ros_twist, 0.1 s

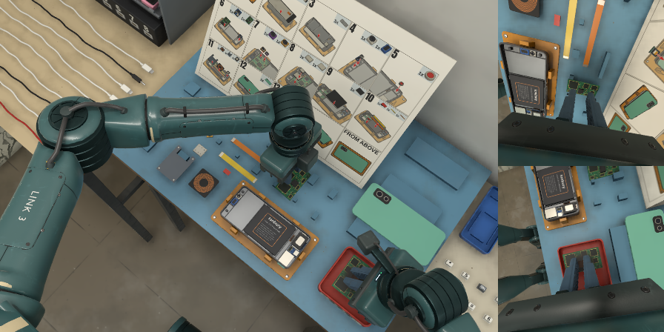R 448 -48 55, 1 35 -94, 100 0 1, 11. L 534 154 51, -2 -13 -99, 100 -1 -2, 20. Base. Camera 260 39 861, 27 21 -94, 63 -78 1

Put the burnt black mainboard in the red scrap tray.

right_twist: {linear: {x: 0.003, y: -0.035, z: -0.034}, angular: {x: 0.00, y: 0.00, z: 0.00}}
right_gripper: {position: 0.009}
left_twist: {linear: {x: 0.000, y: -0.041, z: -0.046}, angular: {x: 0.31, y: -0.06, z: -0.05}}
left_gripper: {position: 0.030}
cmd_vel: {linear: {x: 0.000, y: 0.000}, angular: {z: 0.00}}
